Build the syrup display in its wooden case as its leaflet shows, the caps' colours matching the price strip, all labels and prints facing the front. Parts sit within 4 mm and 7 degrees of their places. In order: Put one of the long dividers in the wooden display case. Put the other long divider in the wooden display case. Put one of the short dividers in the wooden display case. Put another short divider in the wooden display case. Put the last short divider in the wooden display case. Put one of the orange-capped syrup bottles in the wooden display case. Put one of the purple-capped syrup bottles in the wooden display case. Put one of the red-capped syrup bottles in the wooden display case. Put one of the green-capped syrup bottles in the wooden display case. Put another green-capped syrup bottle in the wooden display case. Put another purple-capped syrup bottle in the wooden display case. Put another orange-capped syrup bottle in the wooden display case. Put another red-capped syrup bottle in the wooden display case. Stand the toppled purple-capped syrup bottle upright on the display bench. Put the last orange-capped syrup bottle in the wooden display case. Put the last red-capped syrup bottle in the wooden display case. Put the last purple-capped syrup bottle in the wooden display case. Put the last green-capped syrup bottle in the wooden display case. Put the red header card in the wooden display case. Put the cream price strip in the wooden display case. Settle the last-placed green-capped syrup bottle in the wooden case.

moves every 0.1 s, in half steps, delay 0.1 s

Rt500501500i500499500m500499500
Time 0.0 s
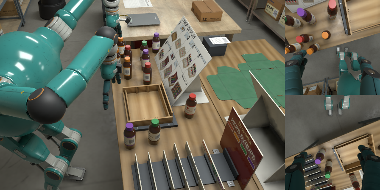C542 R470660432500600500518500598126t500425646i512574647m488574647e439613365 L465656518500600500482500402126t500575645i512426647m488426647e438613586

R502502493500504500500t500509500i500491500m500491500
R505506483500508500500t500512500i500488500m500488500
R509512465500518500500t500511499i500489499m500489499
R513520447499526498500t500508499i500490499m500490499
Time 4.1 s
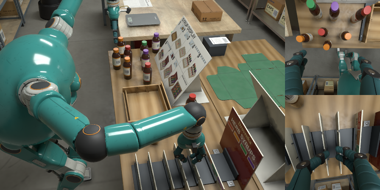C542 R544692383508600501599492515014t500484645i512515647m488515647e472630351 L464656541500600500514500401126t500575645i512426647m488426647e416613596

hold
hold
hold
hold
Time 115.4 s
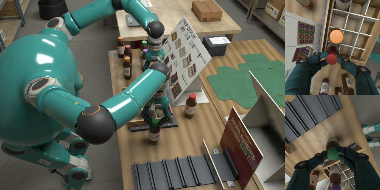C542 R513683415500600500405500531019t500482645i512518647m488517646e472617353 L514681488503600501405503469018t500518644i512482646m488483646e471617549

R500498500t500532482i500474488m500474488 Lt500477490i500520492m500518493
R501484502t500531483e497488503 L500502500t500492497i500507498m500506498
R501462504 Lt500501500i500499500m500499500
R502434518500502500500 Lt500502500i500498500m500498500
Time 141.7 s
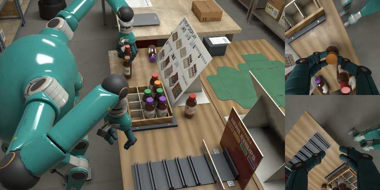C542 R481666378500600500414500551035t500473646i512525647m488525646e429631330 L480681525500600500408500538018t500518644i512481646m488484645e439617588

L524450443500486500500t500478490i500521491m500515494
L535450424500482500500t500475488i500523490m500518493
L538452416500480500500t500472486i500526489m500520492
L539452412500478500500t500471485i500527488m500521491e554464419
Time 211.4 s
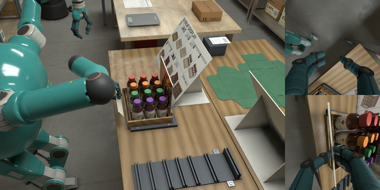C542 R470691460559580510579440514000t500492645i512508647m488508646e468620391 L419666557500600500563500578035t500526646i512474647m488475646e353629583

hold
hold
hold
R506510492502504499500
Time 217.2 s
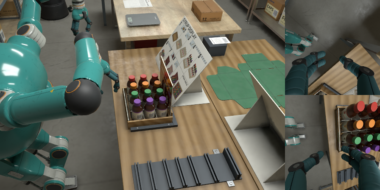C542 R464671447526596504595474514045t500469645i512530647m488531646e462610371 L419666556500600500563500578035t500526646i512474647m488475646e353629583

R505582526502498487500
R506594530501498485500
R509598531503498484500e524544551
R508592529504498486500
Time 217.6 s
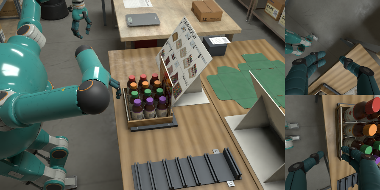C542 R466687452534594505593465515045t500469645i512530647m488531646e467618379 L419666557500600500563500578035t500526646i512474647m488475646e353629583

R511576524502498489500
R519552517502498493500
R522528509
R521510505
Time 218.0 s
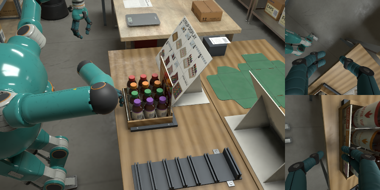C542 R469704458542591507589458515045t500469645i512530647m488531646e470628387 L419666557500600500563500578035t500526646i512474647m488475646e353629583

R516502503
hold
R502500499
hold
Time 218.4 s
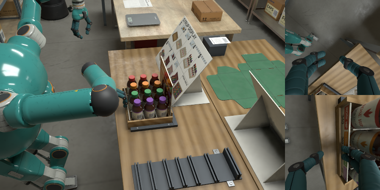C542 R472705458542591507589458515045t500469645i512530647m488531646e471628387 L419666557500600500563500578035t500526646i512474647m488475646e353629583

hold
R489498498
R476492493
R474472482e492476490
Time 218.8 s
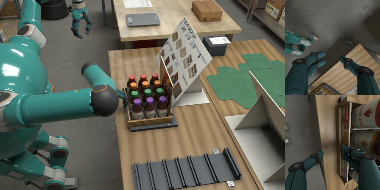C542 R471705458542591507589458515045t500469645i512530647m488531646e471628387 L419666557500600500563500578035t500526646i512474647m488475646e353629583

R479452469e486460473
R482436460
R483428453
R484424450
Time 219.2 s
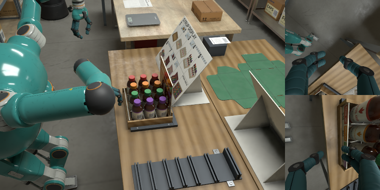C542 R466695452542590507589457515045t500469645i512530647m488531646e468621381 L419666557500600500563500578035t500526646i512474647m488475646e353629583

R484428455
R488446466
R493466479
R497486491
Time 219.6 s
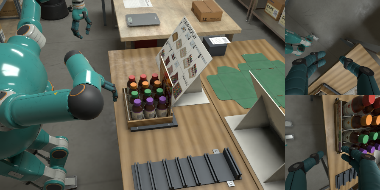C542 R463680442542590508589457515045t500469645i512530647m488531646e462612368 L419666556500600500563500578035t500526646i512474647m488475646e353629583

hold
hold
hold
hold
R506498504497496503500t500501500i500499500m500499500
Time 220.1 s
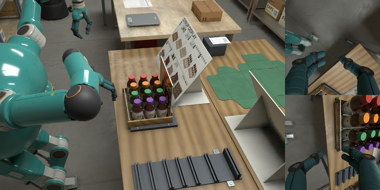C542 R462679441542591507589458515045t500469645i512530647m488531646e461612368 L419666557500600500563500578035t500526646i512474647m488475646e353629583

R513496512494488506500t500504499i500496499m500497499e499496504
R521494522491480512500t500503500i500496500m500497500
R529490528488474515500t500502500i500498500m500499500
R532490531487470517500t500505499i500497499m500496500
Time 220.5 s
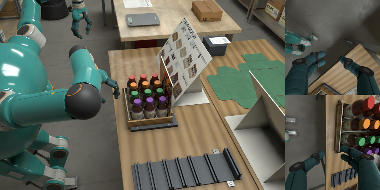C542 R466678445535593506589464527039t500471645i512527646m488528646e462612369 L419666556500600500563500578035t500526646i512474647m488475646e353629583

R533492533487470517500t500501500i500499500m500500501
R533492533487468517500t500504500i500497500m500497500
R533490533490468519500t500498501i500501501m500500501
R533490533491468518500m500499500
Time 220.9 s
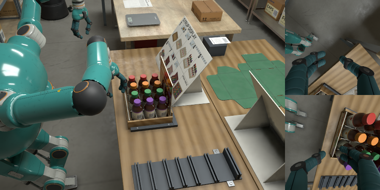C542 R473675452519598503583482553034t500475645i512525646m488526647e465615376 L419666557500600500563500578035t500526646i512474647m488475646e353629583

R533492533491468518500
R533492533494468519500t500499500
R530492532496468518500
R523494524496476514500
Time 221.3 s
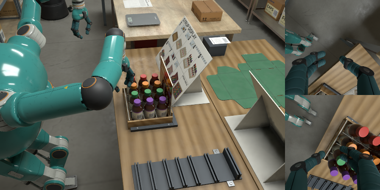C542 R479674459506600502572495569037t500472646i512526647m488526647e467618383 L419666557500600500563500578035t500526646i512474647m488475646e353629583

R516496516496484508500
R506498506499492503500e499496509
hold
R500498500
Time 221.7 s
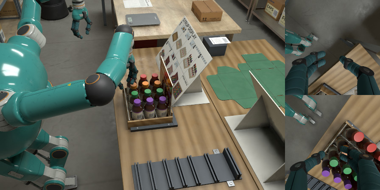C542 R482673461500600500564500577037t500472646i512526647m488526647e468619388 L419666557500600500563500578035t500526646i512474647m488475646e353629583

hold
R504500499
R513504489
R526508478
R541516466
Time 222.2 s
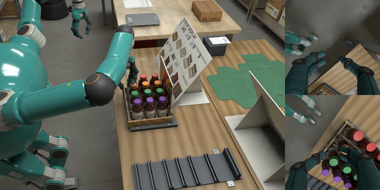C542 R483673461500600500564500577037t500472646i512526647m488526647e468619388 L419666557500600500563500578035t500526646i512474647m488475646e353629583

R548522462
R533526473
R513524489t500504500i500495500m500496500
R503518497t500512500i500488500m500488500
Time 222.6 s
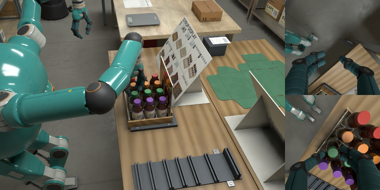C542 R491678454500600500564500577037t500472646i512526647m488526647e469623383 L419666556500600500563500578035t500526646i512474647m488475646e353629583

R500512500t500509500i500491500m500492500
R498506501t500509497i500493498m500493498
Rt500519491i500485493m500486494
Rt500530484i500476489m500477490
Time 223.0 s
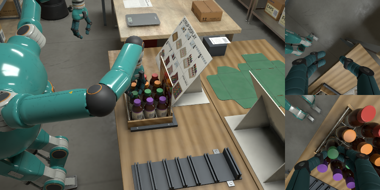C542 R491680454500600500564500576020t500481645i512519647m488518646e469624382 L419666556500600500563500578035t500526646i512474647m488475646e353629583

R501502502
Rt500522489i500481492m500483493
R501498502t500520491i500482493m500485494
R501494502500498500500
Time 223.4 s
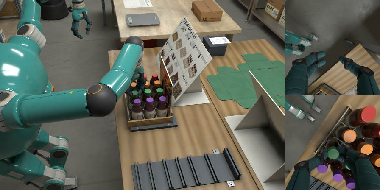C542 R491680454500600500564500576018t500482644i512518646m488517646e469624383 L419666556500600500563500578035t500526646i512474647m488475646e353629583

R503494503500494500500
R503496503500494500500t500522489i500481492m500483493
R503502501500496500500t500521490i500481493
R501504502i500482493m500484494
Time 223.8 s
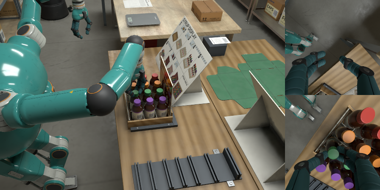C542 R492680454500600500562500579018t500482644i512518646m488517646e469624383 L419666557500600500563500578035t500526646i512474647m488475646e353629583

hold
R500502500
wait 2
Rt500511496i500491497m500492497
Rt500501500i500499500m500499500
R500504500t500499500i500501500m500501500
Rt500498500i500503500m500503500
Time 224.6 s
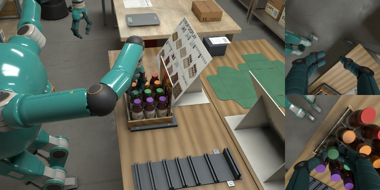C542 R492680454500600500562500579021t500480645i512519646m488518646e469624383 L419666556500600500563500578035t500526646i512474647m488475646e353629583

Rt500497500i500504500m500504500
Rt500495500i500505500m500506500
Rt500494500
Rt500496500
